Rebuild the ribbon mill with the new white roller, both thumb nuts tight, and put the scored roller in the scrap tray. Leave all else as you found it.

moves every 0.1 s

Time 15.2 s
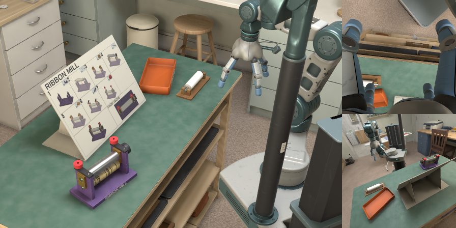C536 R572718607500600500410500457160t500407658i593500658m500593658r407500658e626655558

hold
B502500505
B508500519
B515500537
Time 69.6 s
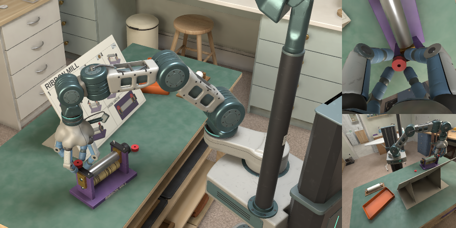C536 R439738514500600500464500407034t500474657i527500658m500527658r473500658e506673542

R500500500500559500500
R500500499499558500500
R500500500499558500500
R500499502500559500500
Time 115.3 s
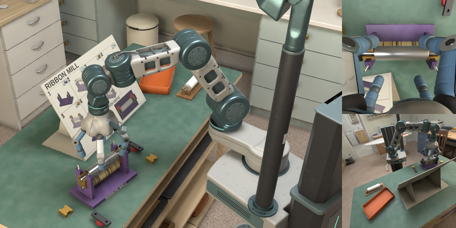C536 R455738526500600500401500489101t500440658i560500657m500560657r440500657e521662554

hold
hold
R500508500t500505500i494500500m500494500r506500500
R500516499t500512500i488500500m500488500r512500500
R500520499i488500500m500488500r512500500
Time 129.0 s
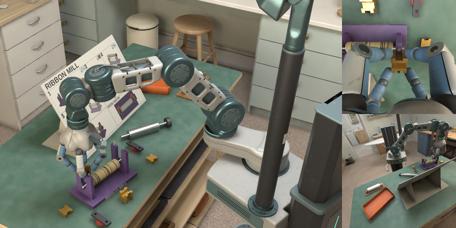C536 R443737510500600500401500489038t500471656i529500657m500529657r472500657e509668540

R508466496
R522481487
R535503479
R539523477
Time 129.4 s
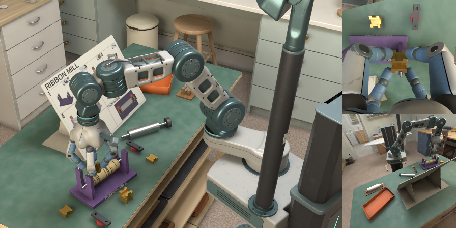C536 R454733504499600500401499489038t500471656i529500657m500529657r472500657e515664540

R535536480
R526546485
R519550489
R511547494
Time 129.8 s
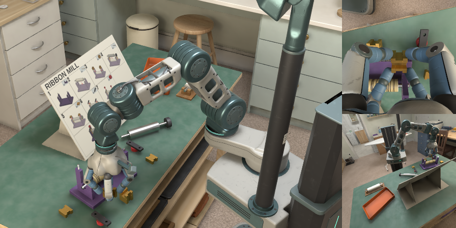C536 R464753498500600501401500489038t500471656i529500657m500529657r472500657e519663539

R506540497
R503529499
R501519500
R500508501499501500500
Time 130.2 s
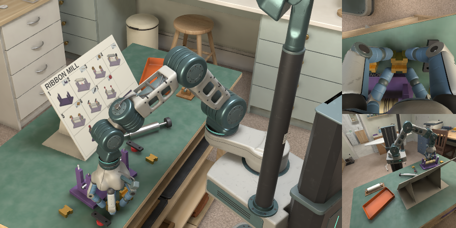C536 R465764498500600500401500489038t500471656i529500656m500529656r472500657e517666536

hold
R500500501500500500500
R500500500
Rt500504498i493499497m500493497r507499497
Rt500501499i498500499m500498499r503500499
R500499500t500499500i501500500m500501500r499500500
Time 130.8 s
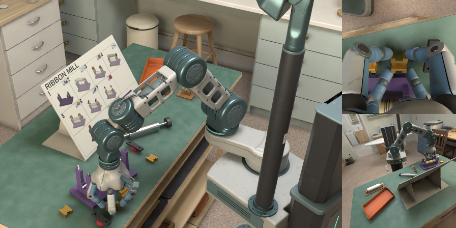C536 R465764498500600500401500489040t500471656i530500656m500529656r471500657e517666536

R500498500t500497500i503500500m500503500r497500500
R500496500t500495500i505500500m500505500r495500500
R500489500t500482500i517500500m500517500r482500500
R500481500t500473501i528500501m500528501r472500501
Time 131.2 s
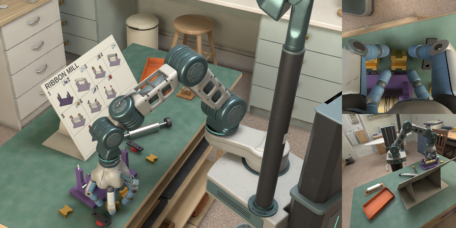C536 R465761498500600500401500489063t500458657i540500657m500540657r460500657e517666537

R500470502t500471501i530500501m500530501r469500501
R499460503r479500500
R497453509t500491500m500511500
R495452516
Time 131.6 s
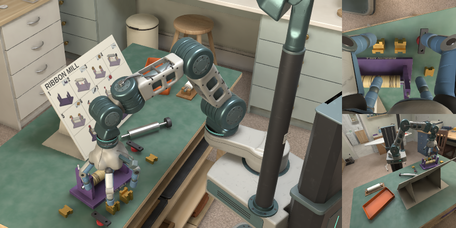C536 R464744501500600500401500489112t500434658i565500658m500565658r435500658e521661540

R490462529
R486475539
R484489546
R484500546
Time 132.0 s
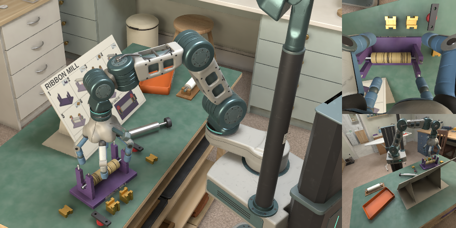C536 R458735517500600500401500489113t500434658i566500658m500566658r434500658e522659548

R488508536
R492512522
R497509510
R499503503
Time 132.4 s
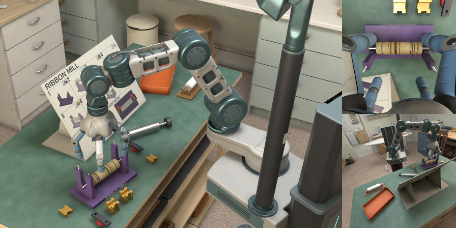C536 R455738526500600500401500489113t500434658i566500658m500566658r434500658e521660552

hold
hold
R500508499t500506500i495500500m500495500r506500500
R500518499t500512500i489500500m500489500r512500500e497506502
R500527500t500512500i489500500m500489500r512500500
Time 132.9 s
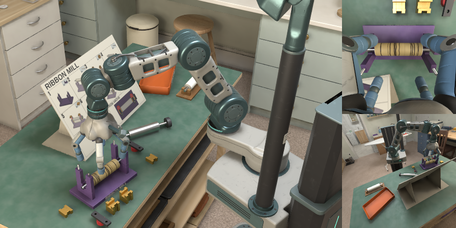C536 R455742525500600500401500489103t500440658i562500658m500562658r439500658e520662552

R500532501t500512500i489500500m500489500r512500500
R500530500t500512500i488500500m500488500r512500500
R500525500t500512500i488500500m500488500r512500500
R501518501t500512500i487500500m500487500r512500500
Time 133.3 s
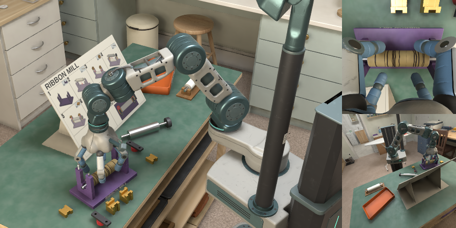C536 R455754525500600500401500489073t500455658i548500658m500547658r453500658e517664551

R500513500t500513500i487500500m500487500r513500500
R500507500t500513500i487500500m500487500r513500500
Rt500504500i487500500m500487500r512500500
R500500500t500503498i496500498m500495498r504500498
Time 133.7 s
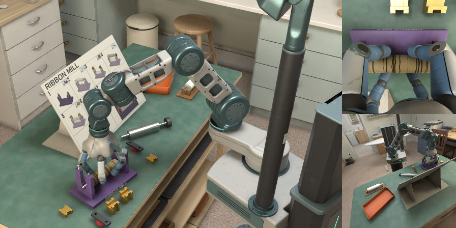C536 R455758525500600500401500489050t500466659i535500659m500535659r465500659e516665551

Rt500508496i490500495m500488494r512500494
Rt500514494i482500491m500481490r520500490
R500498500i482500492m500480491
R500488500m500481492
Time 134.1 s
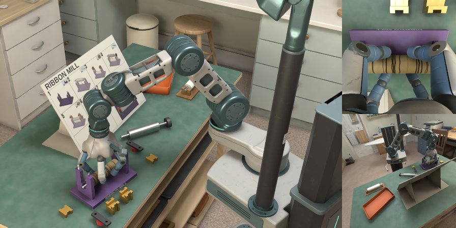C536 R455758525500600500401500489047t500467657i533500657m500534657r466500657e516665551

R500478500
R500473500
R500471500
R500469500
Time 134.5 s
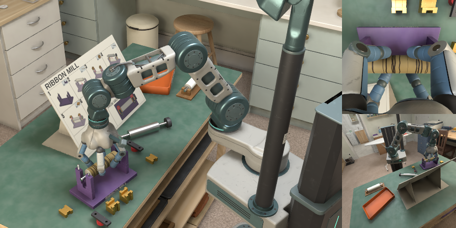C536 R455748525500600500401500489047t500467657i533500657m500534657r466500657e519663552

R501468502
R502462507500498500500
R504457515500497500500
R509465530500497500500
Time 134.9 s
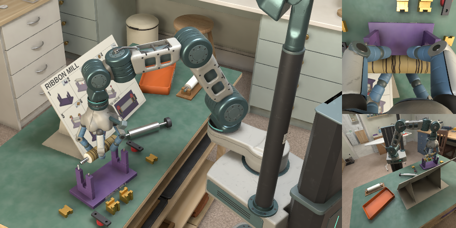C536 R455732528500600500401500487047t500467657i533500657m500534657r466500657e523659554

R512479543500496500500
R514493552501496500500
R515501553501495500500
R515505553500495499500
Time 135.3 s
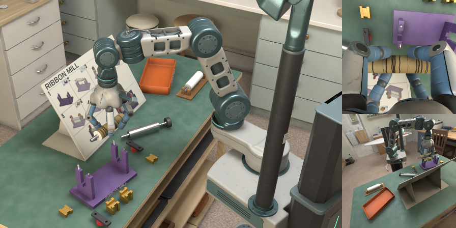C536 R461728549499600500402499480047t500467657i533500657m500534657r466500657e531656564

R514505554500495500500
R514505554501495500500i483499493m499482492r519499492
R515505553501495500500i483499493m499482492r519499492
R515505554500495500500i483499493m499482492r519499492
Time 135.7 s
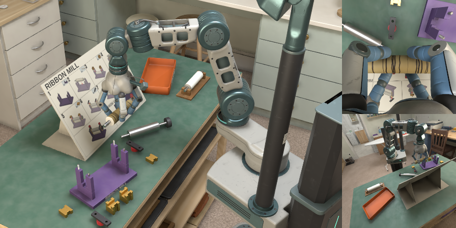C536 R466730572499600500404499473047t500467657i533500657m500534657r466500657e538655574

R515505554500495500500i483499493m499482493r519499492
R515505554501495500500i483498493m499482493r519498492
R515505553501495500500i483498493m499482493r519498492
R515505553501495500500i483498493m499482493r519498492
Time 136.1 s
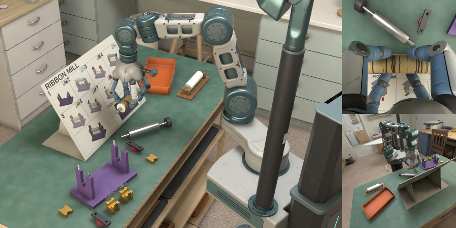C536 R472733595499600500406499465047t500467657i533500657m500534657r466500657e543656582

R515505554501495500500i483498493m499482493r519498492
R514505554501495500500i483498493m499482493r519498492
R515506553500495500500i483498493m499482493r519498492
R515505553500495500500i483498493m499482493r519498492
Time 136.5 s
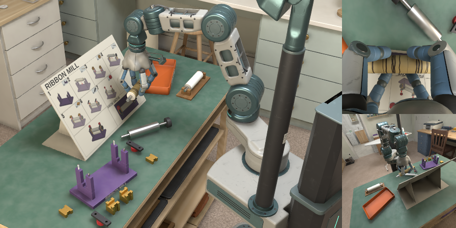C536 R478735618499600500409500458047t500467657i533500657m500534657r466500657e544657591

R515505553501495500500i483498493m499482493r519498492
R514505553501495500500i483498493m498482493r519498492e501512525
R515505553501495500500i483498493m498482493r519498492
R515505554501495500500i483498493m498482493r519498492
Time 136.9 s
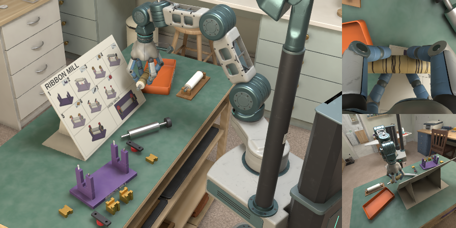C536 R484738641500600501413500451047t500467657i533500657m500534657r466500657e544662602

R514505553501495501500i483498493m498482493r519498492
R514506553501495501500i483498493m498482493r519498492
R515506554501495500500i483498493m498482493r519498492
R515507553501496500500i483497493m498482493r519497492
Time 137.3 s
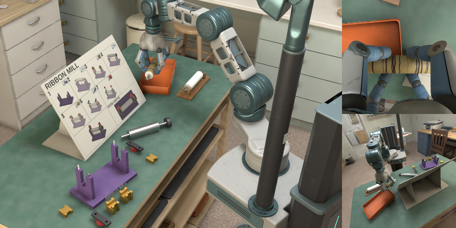C536 R490741664499600501417500444047t500467657i533500657m500534657r466500657e542670614

R513509551501496500500i483497493m498482493r519497492
R512518546501496500500i483497493m498482493r519497492
R510527538501497500500i483497493m498482493r519497492
R506529524501498501500i483497493m498482493r519497492
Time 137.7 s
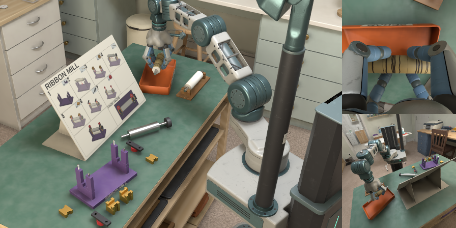C536 R495748684499600501420500440047t500467657i533500657m500534657r466500657e540683626

R502524510501498501500i484497493m498482493r519497492
R499513502i484497493m498482493r519497492
Ri484497493m498482493r519497492
Ri484497494m498482493r519497492
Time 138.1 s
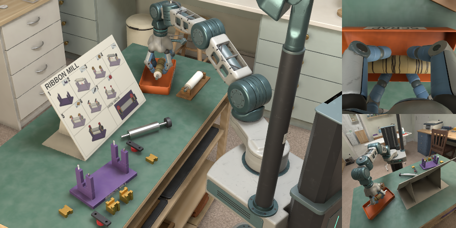C536 R495755687499600501421500438047t500467657i533500656m500534657r466500657e540686628

Ri484497494m498482493r519497492
Ri484497494m498483493r519497492
Rt500513495i484497494m498483493r519497492
R500504499i484497494m498483494r520497492
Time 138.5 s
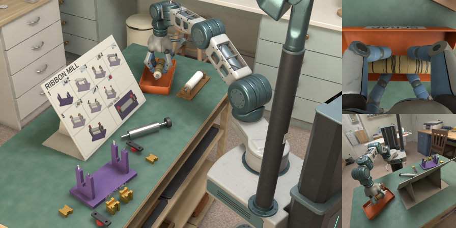C536 R495755687499600502421500438047t500467657i533500656m500534657r466500657e540685628

R501513499499500499500i484497494m498483494r520497492
R501519500i484497494m498483494r520497492
R500520500499500499500i484497494m498482493r520497491
R500517499i484497494m498482493r520497491
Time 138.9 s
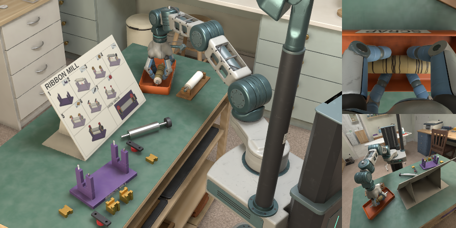C536 R496763687500600500421500438047t500467657i533500656m500534657r467500657e539688629

R500513499i484497494m498482493r520497491
R500508500i484497494m498483493r520497492
Ri484497494m498483493r520497492
Rt500512495i484497494m498483493r519497492
Ri484497494m498483493r519497492
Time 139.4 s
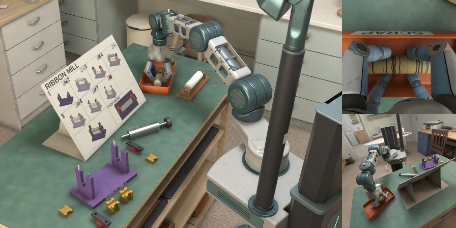C536 R495766686500600500421500438047t500467656i533500656m500534657r467500657e538689629

R501501500i484497494m498483494r519497492
Rt500512496i484497494m498483494r520497492
Ri484497494m498483494r520497492
Rt500506498i492498497m499491497r510498496
Rt500500499i499500500m500500499r499500500
R500500500t500498500i502500500m500502500r498500500
R500499500t500496500i504500500m500504500r496500500
R500494500t500492500i508500500m500508500r492500500
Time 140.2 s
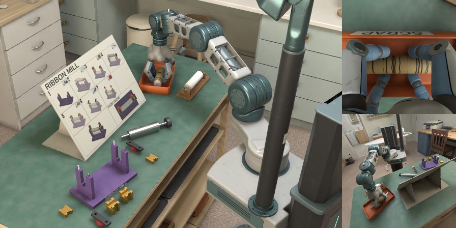C536 R496766686500600500421500438055t500464656i536500657m500537657r463500657e538689629

R500485500t500490501i510500501m500509501r491500501
R500477500t500493501i507500501m500506501r494500501
R500473500t500498501i503500501
R507473498500503500500
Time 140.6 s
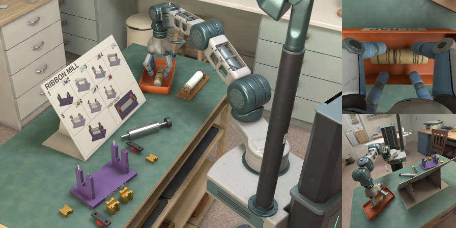C536 R496756686500600500421500438069t500456657i544500658m500544658r456500658e539687629

R521475493500507500500
R537480489500511500500
R547487486499514500500e540466486
R551493484499515500500e542470485
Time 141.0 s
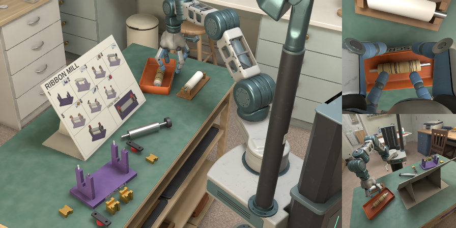C536 R512749682500600501412500453069t500457657i544500658m500544658r456500658e550674624

R552496484499515500500e540473483
R544500486499512500500e532480486
R530506490499509500500e521488492
R517508495499505499500
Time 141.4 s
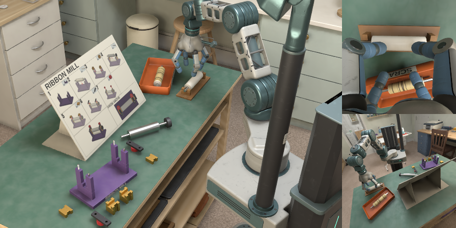C536 R528750677499600500405499468069t500456657i544500658m500544658r456500658e564665618

R507505498
hold
R500500500500500500500
hold
hold
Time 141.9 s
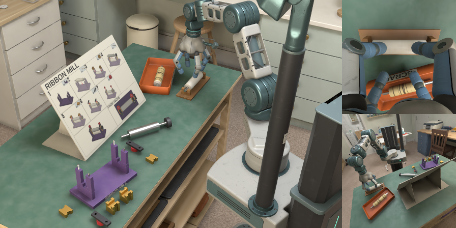C536 R529751677500600500405500469069t500456657i544500658m500544658r456500658e565664618

R505507497
R509515494
R508521495
R504523498
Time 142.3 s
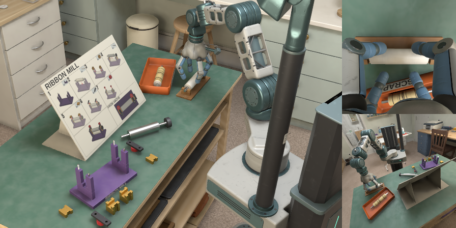C536 R532757675500600500405500469069t500456657i544500658m500544658r456500658e567664618

R501521499
R500516500
R500508500
hold
